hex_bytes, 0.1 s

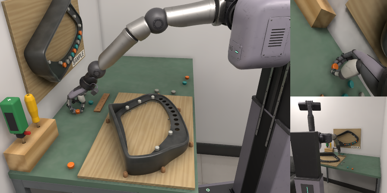R -290 567 898, 0 100 0, -100 0 -3, 15, tips 13 26 104, 20 53 105, 5 54 105, -8 34 52. Base. Camera 583, -1 49 87, 100 1 0

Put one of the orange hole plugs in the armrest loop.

7F678E7BF80480182BFFF800800800800800800800800800800800800800800800
